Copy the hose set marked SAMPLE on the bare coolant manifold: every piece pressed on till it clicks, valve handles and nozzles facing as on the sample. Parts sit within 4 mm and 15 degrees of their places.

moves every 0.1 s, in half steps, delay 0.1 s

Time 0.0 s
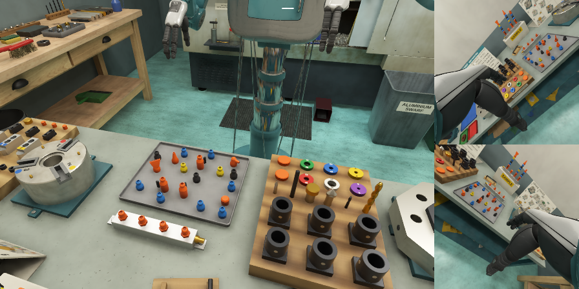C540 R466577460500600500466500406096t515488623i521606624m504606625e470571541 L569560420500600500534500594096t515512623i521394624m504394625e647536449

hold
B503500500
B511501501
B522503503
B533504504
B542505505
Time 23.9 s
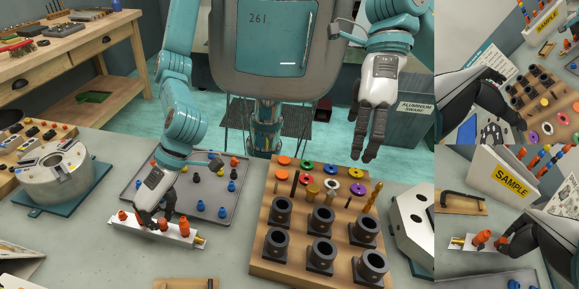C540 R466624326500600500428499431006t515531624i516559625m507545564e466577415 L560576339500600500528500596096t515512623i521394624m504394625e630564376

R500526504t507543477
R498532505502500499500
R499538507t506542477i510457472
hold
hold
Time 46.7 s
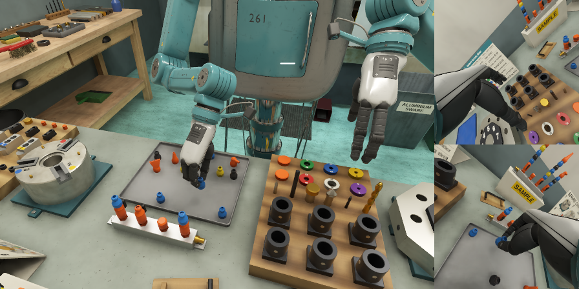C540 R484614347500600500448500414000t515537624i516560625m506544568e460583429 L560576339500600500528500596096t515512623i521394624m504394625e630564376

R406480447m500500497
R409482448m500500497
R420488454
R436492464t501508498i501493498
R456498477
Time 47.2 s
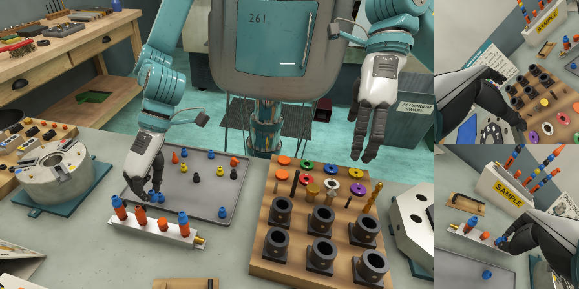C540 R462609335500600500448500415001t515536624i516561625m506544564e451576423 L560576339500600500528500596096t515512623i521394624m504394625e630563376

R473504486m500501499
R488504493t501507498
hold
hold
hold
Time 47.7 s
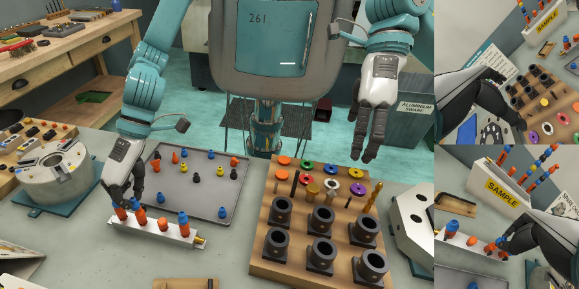C540 R454609330500600500448500415002t515536624i516561625m506545563e449573421 L560576339500600500528500596096t515512623i521394624m504394625e630564376

R504506505e495498504
R505512506
R503516505
R501520502
R501522502
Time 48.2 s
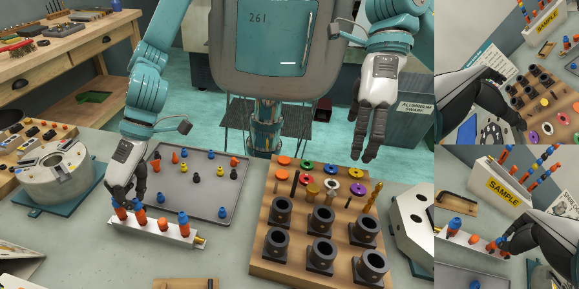C540 R454611331500600500448500415002t515536624i516561625m506545563e448574422 L560576339500600500528500596096t515512623i521394624m504394625e630563376

R499526503
R500532504t501508497
R500542509t501507498i501495499m500500501
R500542509m500499502
Rm500499503
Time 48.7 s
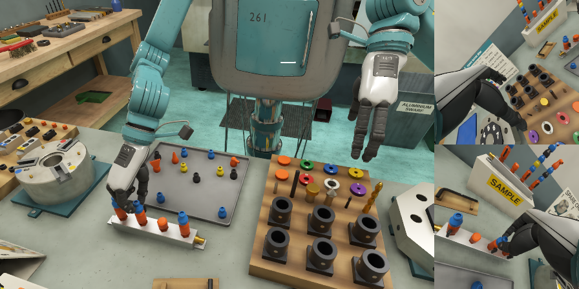C540 R454614331500600498448498415002t515536624i516561625m506545563e449575423 L561576340500600500528500596096t515512623i521394624m504394625e630563376

Rm500499504
hold
R501536506t501505499i501495499
R500524504t500502500i500498500m500500499
R500510500t500499500i500501500m500500498
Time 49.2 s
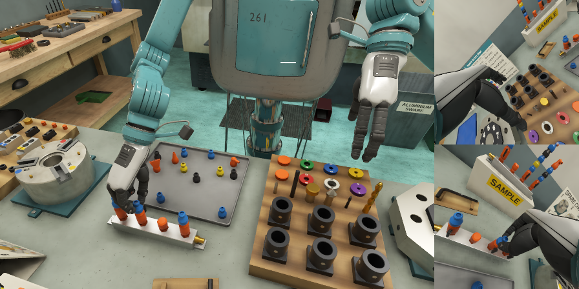C540 R454614331500600498448498415002t515536624i516561625m506544567e449575424 L561576340500600500528500596096t515512623i521394624m504394625e630563376

R502502499t500498500i500501500
R500496500t500498500i500502500
R500484500t500497500i500503500
R504472503t500492500i500506500m500500501
R511458515t501491500i500506500m500501503
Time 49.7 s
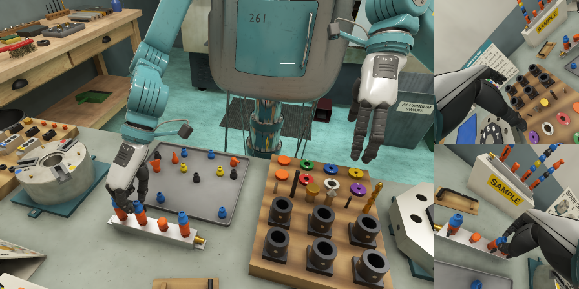C540 R454613331500600500448500415005t514534624i516563625m506544565e449574422 L560576339500600500528500596096t515512623i521394624m504394625e630563376

R524454533m500500504
R543474559m500500506
R558504581m500500502e497528550
R564528589m500500502
R564544589m500500502
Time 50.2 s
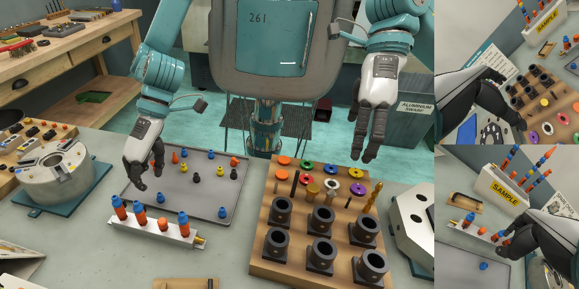C540 R463605343500600500448500415017t515525624i516570625m506544571e448577429 L560576339500600500528500596096t515512623i521394624m504394625e630563376

R563554585
R560558580t500499500m500500502
R549556565m500500502
R536552547
R522542527
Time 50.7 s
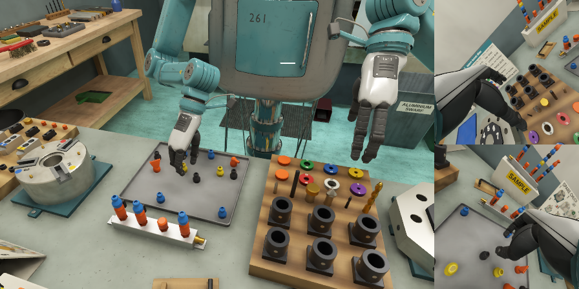C540 R479619364500600500448500415018t515524624i516570625m506544573e452586446 L560576339500600500528500596096t515512623i521394624m504394625e630563376

R510530513
R504516505
R500506500
hold
hold
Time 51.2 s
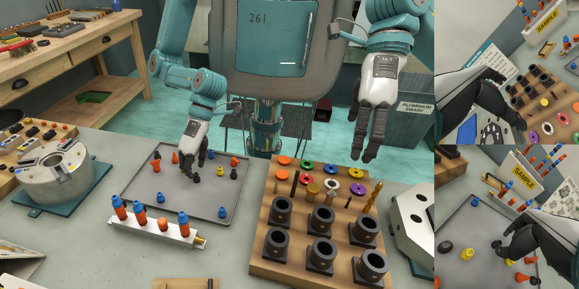C540 R482625368500600500448500415018t515524624i516570625m506544574e454587450 L560576339500600500528500596096t515512623i521394624m504394625e630563376

R497514499t500502500i499498500e493498499
R498528501t500504500i499496500
R500526500
R502518499t500503500i500495500
R500510500t500503500i501495500
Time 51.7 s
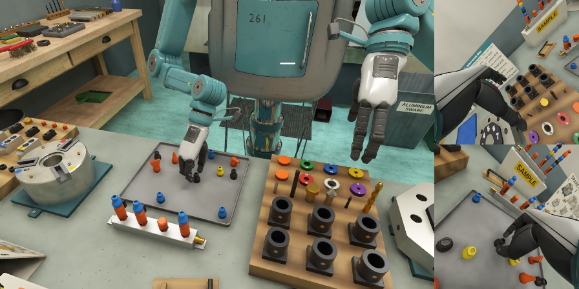C540 R482630368500600500448500415013t515527624i515567625m506544574e454587450 L560576339500600500528500596096t515512623i521394624m504394625e630564376

Ri501495500
Rt500503500i501495500
Rt500503500i500495500
Rt500503500i500495500
R500498500t500503500i500495500
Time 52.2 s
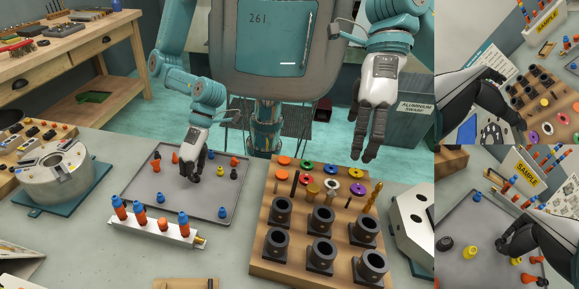C540 R481631368500600500448500415006t515531624i516559626m506544574e454587451 L560576339500600500528500596096t515512623i521394624m504394625e630563376

R500488500t499503500
R501474497t500503499i501496498
R500456487t501509497i502491496m500500498
R499442470t502514495i503486494m500500497
R498434444t502515496i502486495
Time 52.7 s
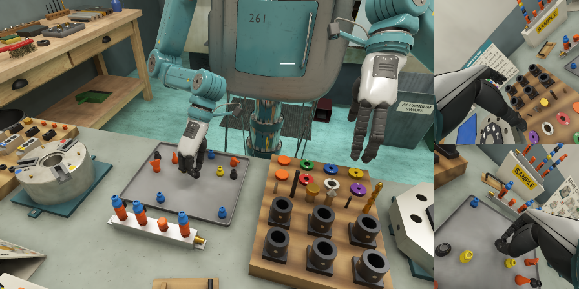C540 R482626367500600500448500415003t515532624i516557625m506544574e454587449 L560576339500600500528500596096t515512623i521394624m504394625e630564376

R495436420t502514496m500500497
R493444406m500500497e513474410
R495452401m500500497
R495460396m500500497
R495466396
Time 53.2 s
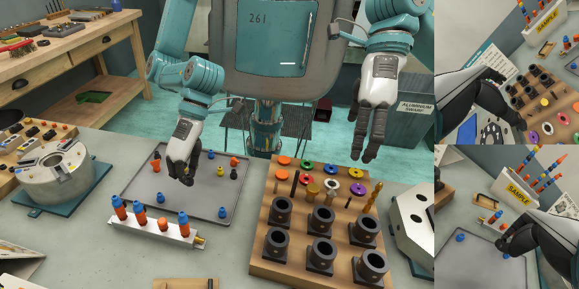C540 R480609343500600501448500415002t515533624i516556625m506544568e457582428 L560576339500600500528500596096t515512623i521394624m504394625e630564376

R493474410m500500497
R495484429
R497494451
R497500470m500500497
R498504487
